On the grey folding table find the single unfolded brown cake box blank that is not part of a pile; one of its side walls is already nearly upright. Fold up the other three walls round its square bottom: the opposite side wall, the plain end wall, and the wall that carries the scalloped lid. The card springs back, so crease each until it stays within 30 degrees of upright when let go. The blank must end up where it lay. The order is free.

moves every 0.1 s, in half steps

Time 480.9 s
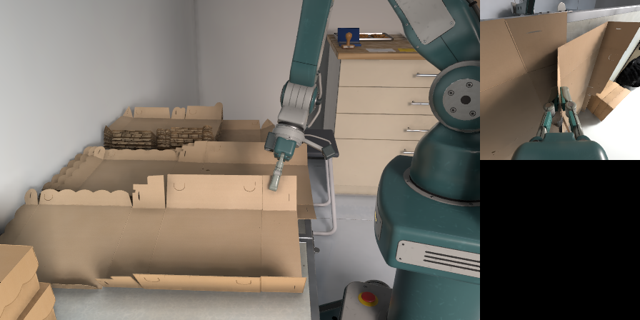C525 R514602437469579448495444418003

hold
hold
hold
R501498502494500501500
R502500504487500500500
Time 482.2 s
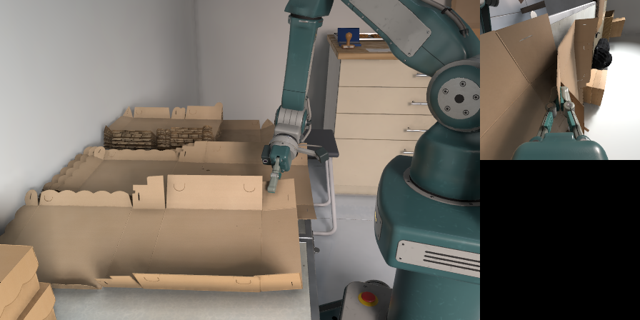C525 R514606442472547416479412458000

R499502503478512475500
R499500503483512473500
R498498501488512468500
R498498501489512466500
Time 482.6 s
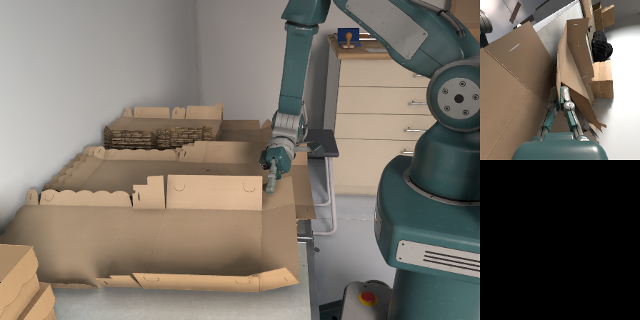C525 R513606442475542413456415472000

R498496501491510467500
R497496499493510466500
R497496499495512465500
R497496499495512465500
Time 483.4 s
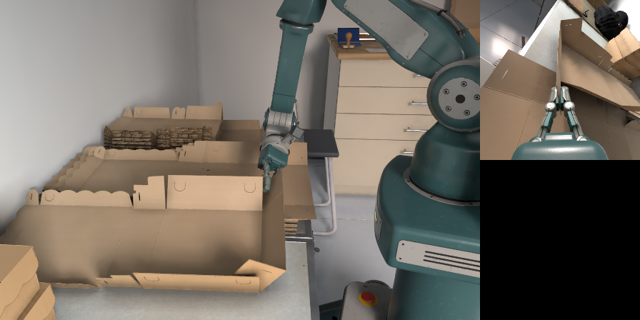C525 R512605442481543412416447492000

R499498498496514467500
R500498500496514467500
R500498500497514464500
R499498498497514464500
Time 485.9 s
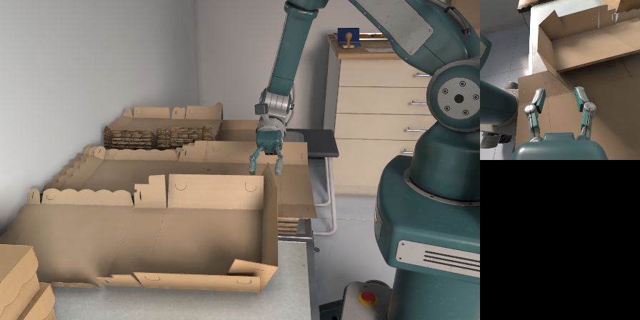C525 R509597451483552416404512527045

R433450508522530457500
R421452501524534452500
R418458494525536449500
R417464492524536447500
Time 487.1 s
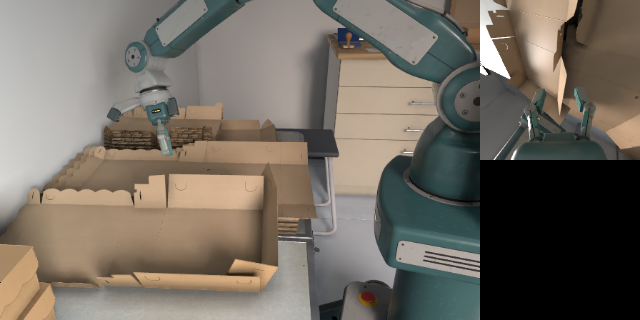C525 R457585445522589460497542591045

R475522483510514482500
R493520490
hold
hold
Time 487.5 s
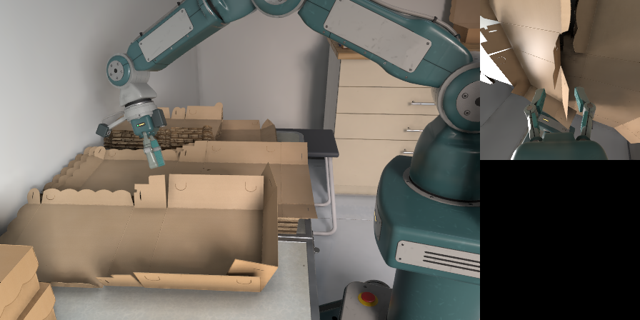C525 R453590443527588462506538592045

R503496501
hold
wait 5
R502504499
R500516496
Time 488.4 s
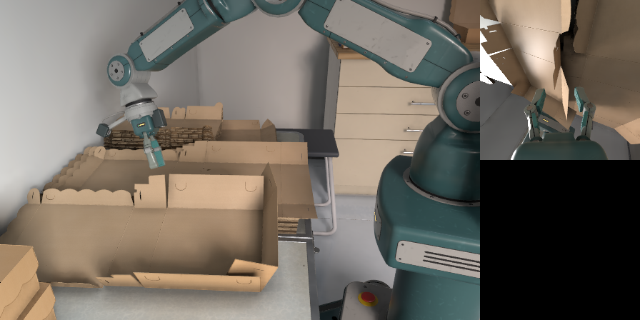C525 R453590443527589462506538592045

R498530492500502500500
R499538489
R499532489
R499520494
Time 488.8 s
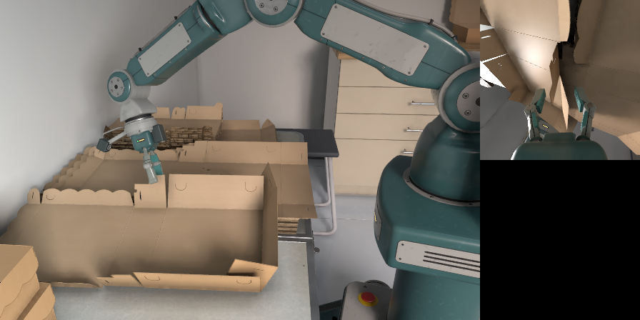C525 R453598440527588462507538592045

R501506497
R503500501
hold
hold
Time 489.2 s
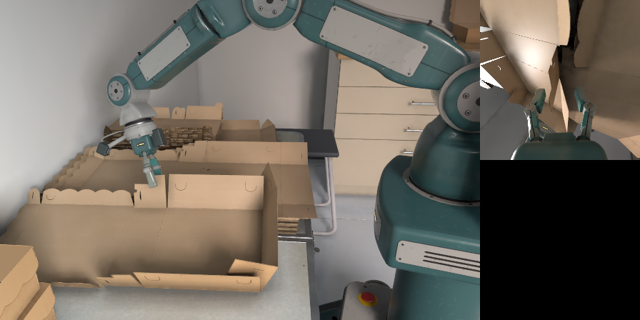C525 R453599440527589462507538592045

R503496501500500500460
R502496499500500500460
R502496499500500500460
R503498501500500500464
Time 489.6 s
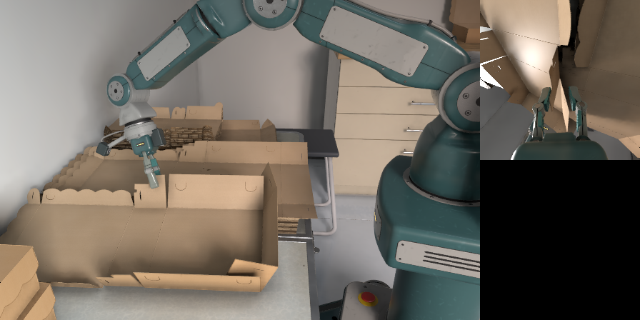C525 R453599440527588462507538592019

hold
hold
R501496502498500501500
R502498504496500502500
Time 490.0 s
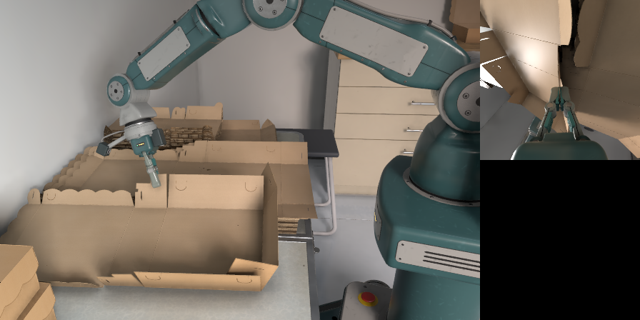C525 R453599440527588462507538592000

R502498505492500502500
R503500507482500504500
R504502509476500505500
R506504513469500505500
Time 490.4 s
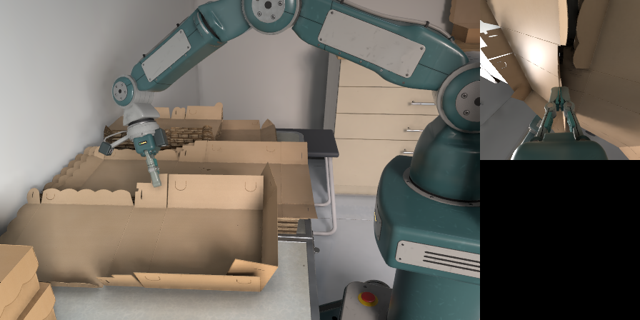C525 R453600441525584451506549587000

R505506515466498507500
R504508514464498508500
R504508514462498509500
R504508514464498508500
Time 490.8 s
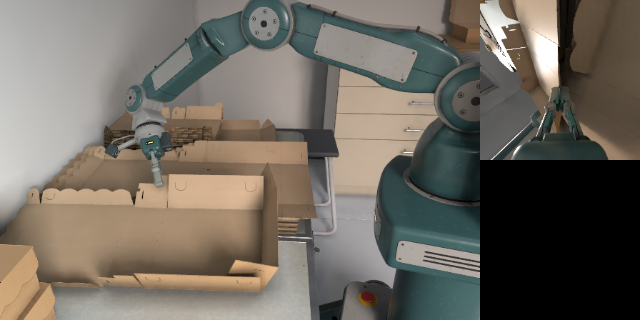C525 R453602444522569431501571570000

R503510512465498510500
R504510509466496511500
R503510507467494515500
R503508507469492519500
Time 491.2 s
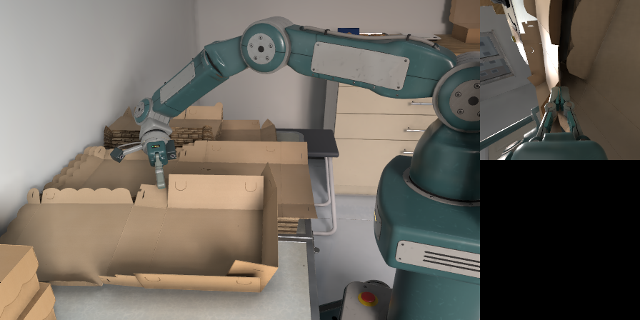C525 R454604446520552417494585552000

R504504505475492522500
R503502503482490528500
R503500503486488533500
R504498500490488535500
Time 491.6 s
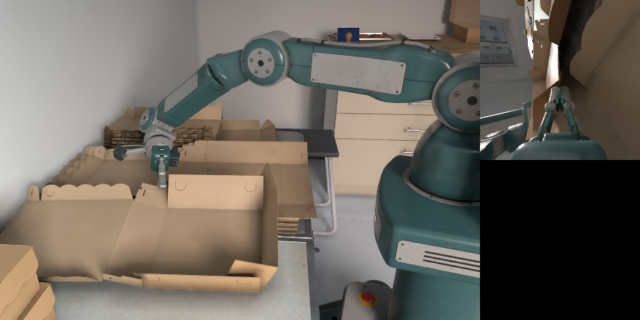C525 R454606448517540410471589534000

R506496499494490536500
R504494500496490535500
R504494500499490536500
R506496499499490536500
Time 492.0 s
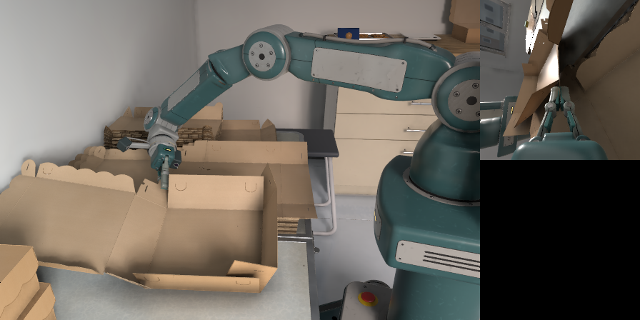C525 R455606447513541410445579528000

R506494499499488536500
R504496500499488536500
R504496500497488537500
R504496500496488535500
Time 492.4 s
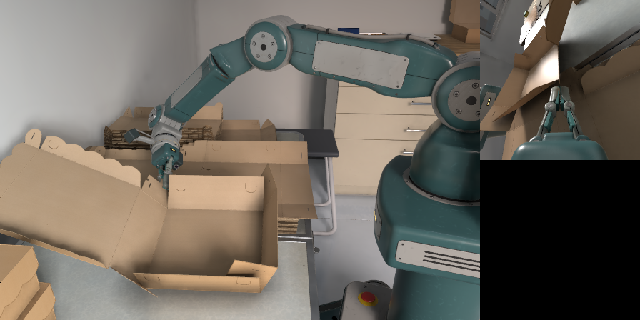C525 R455605447510543410424561521000

R504498500496488535500
R503498501494488536500
R503498503493488534500
R503498501493486534500
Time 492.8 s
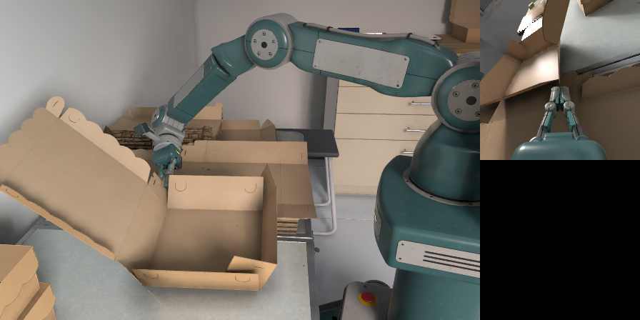C525 R456605447507541409410542512000

R503498501495484533500
R502498499497482532500
R500496500497482532500
R500496500499480531500
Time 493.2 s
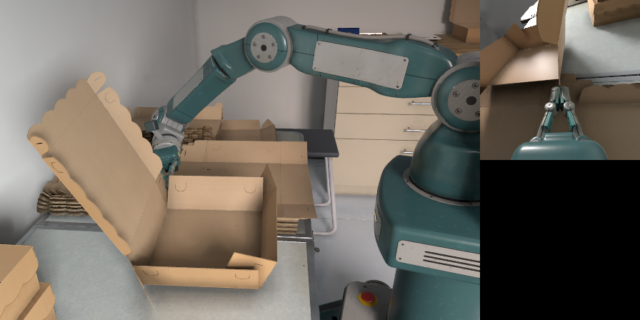C525 R456605448509540409401516497000

R499496498501478530500
R498494496502478528500
R497494497502476528500
R497494497504474527500
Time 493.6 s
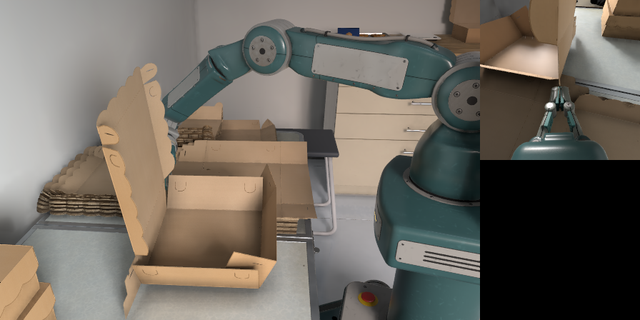C525 R455605447516544411402495480000

R498494496505474526500
R498492496507474525500
R498492495508476527500
R498492495509478524500
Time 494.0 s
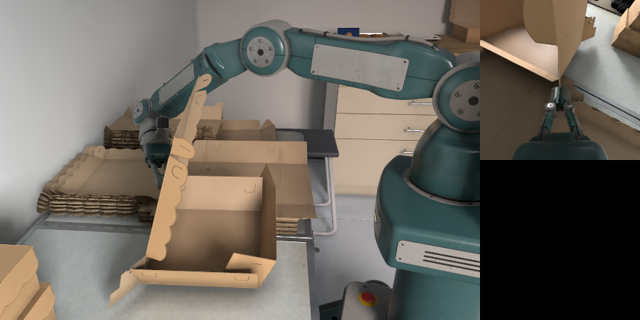C525 R454604446523551417410480462000

R500492496507482521500
R501492497505486515500
R502494499503492507500
R502496499500500500500
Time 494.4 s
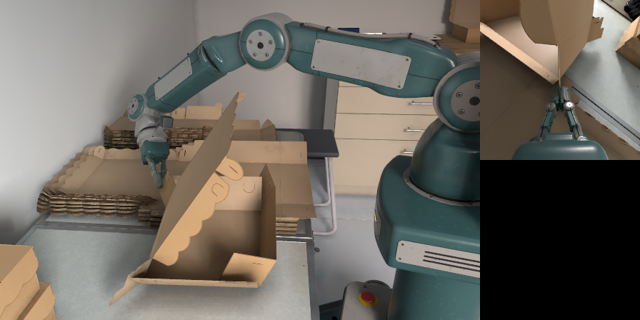C525 R454603446526558422418470451000

R503498501498506495500
R502502504496512486500
R502502505494518478500
R504504505493522475500
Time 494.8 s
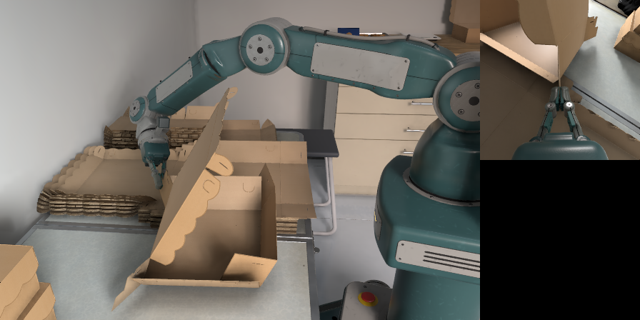C525 R454603446525554420413476456000

R504502505495524474500
R504502505496524473500
R506502504496522473500
R505502502496522473500
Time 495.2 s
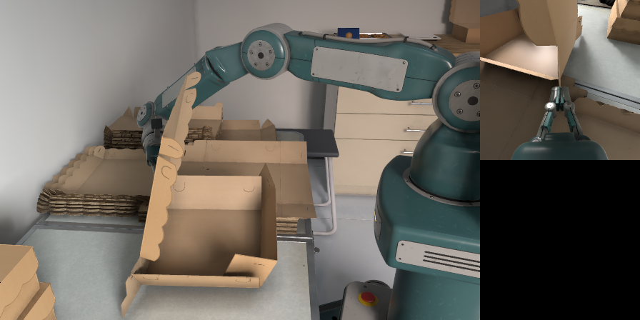C525 R454605447520545413403495476000

R505500502498520477500
R505498502499514483500
R503498501499508489500
R502498499500504496500
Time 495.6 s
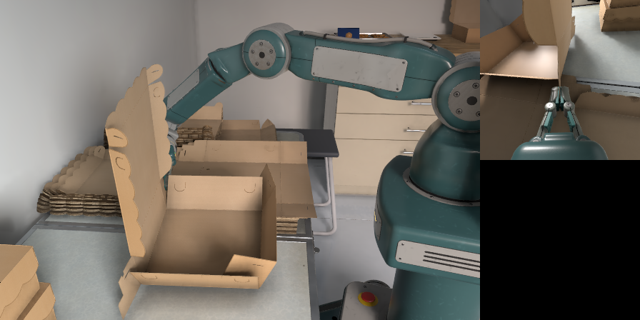C525 R455605447516541410401509487000

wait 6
R502498499
hold
hold
R502498499500500500529
hold
hold
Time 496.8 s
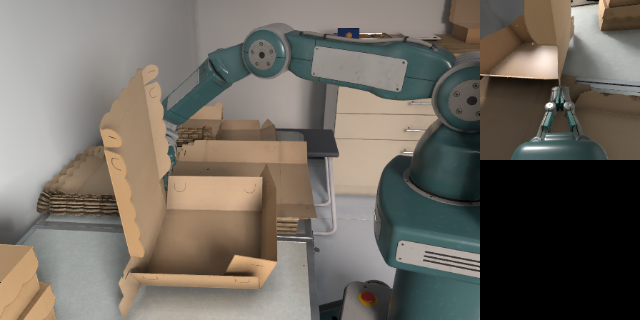C525 R455605447515541410401510488000

hold
hold
hold
hold
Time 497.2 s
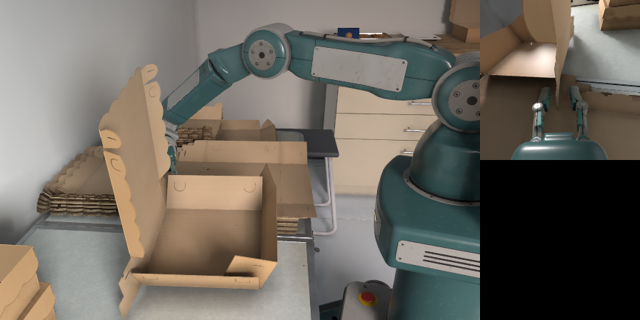C525 R455605447515541410401510488034

hold
R501494502
R500490513
R498482529
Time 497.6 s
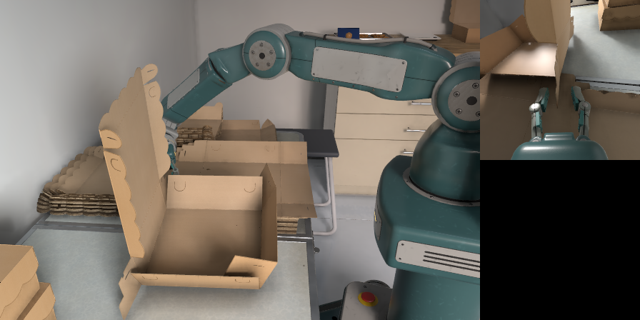C525 R455604449515541410401510488035

R500474544502496505500
R506466548504492514500
R522464534507482530500
R537466514511472543500
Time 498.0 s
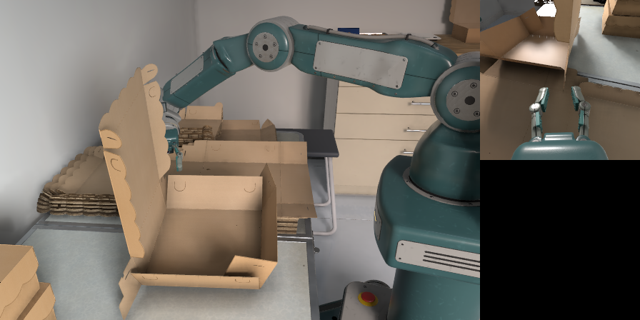C525 R457598457517548414403494478035

R546468499514466551500
R549470493516464554500
R550474490516464554500
R552476489517464556500
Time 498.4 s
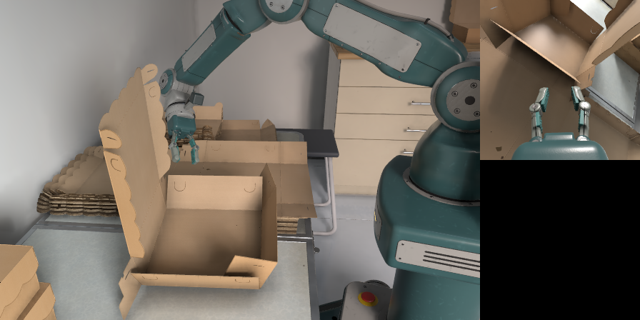C525 R468593456515564425422461451035

R551480487517464556500
R549482486516462554500
R548486485516462554500
R547490483514464555500
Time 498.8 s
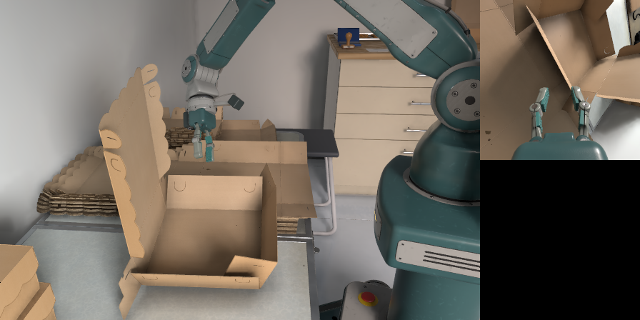C525 R477590453505576435454444431035

R548492480514466555500
R544496480514468551500
R529504482511478533500
R513512485505488515500
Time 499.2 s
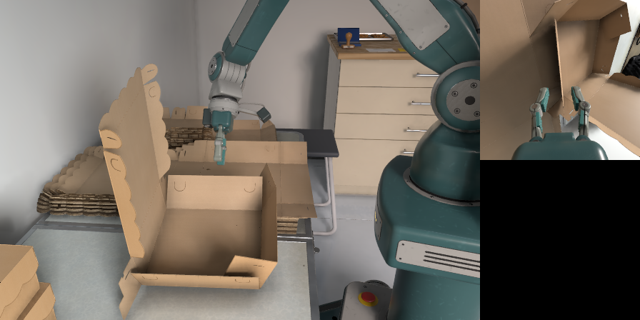C525 R486591448490582443493442419035

R504508489
hold
hold
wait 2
R501502497
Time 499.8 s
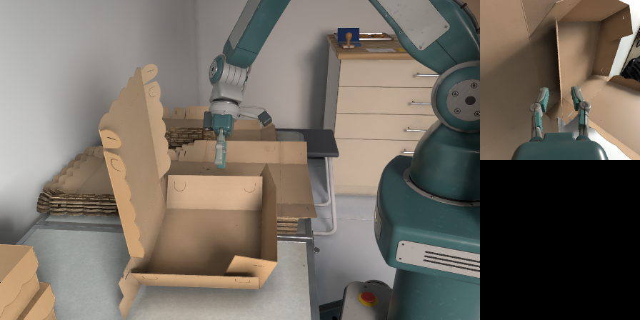C525 R486592447490582443494442418035

R501508493
R502518486502500499500
R503526479
R502528475503498501500
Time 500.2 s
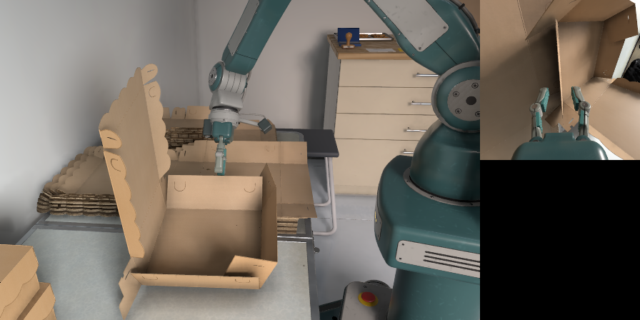C525 R486596444491582444494443418035

R503528477
R503520483
R502510490
R500502496503500501500
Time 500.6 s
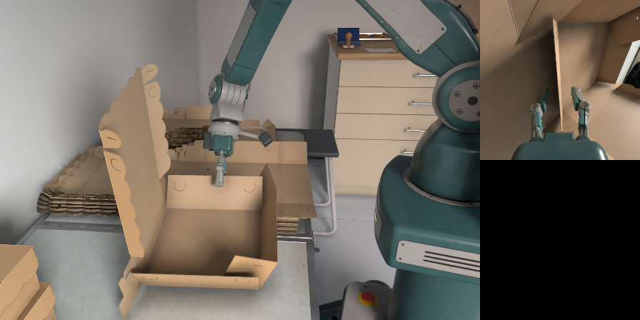C525 R486601440491583444495444417035

hold
R503496501500500500500
hold
R503498501500500500465
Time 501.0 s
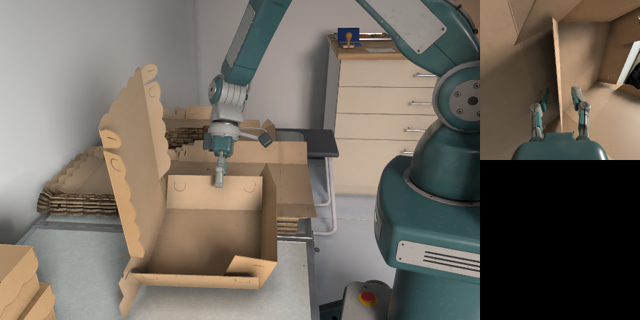C525 R486601440491583445495445417035

hold
hold
hold
hold
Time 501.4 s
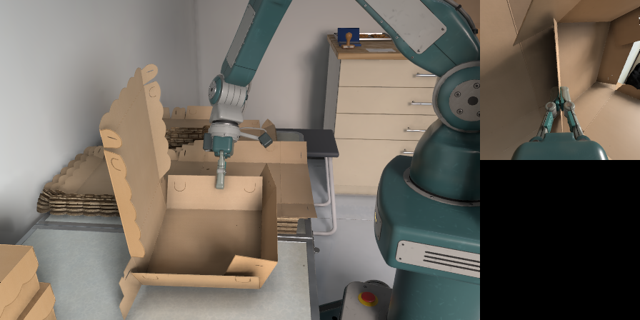C525 R486602440491583445495445417000

hold
hold
R501496497504500500500
R500494496513500500500
R500492491523500498500
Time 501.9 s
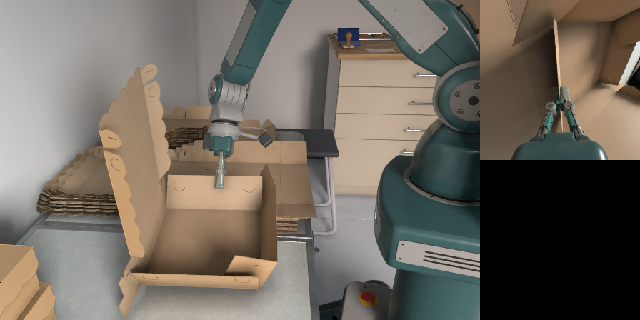C525 R486601440491586449495449414000

R500492487532500498500
R500490487537500499500
R502490486537500499500
R501494484537500499500
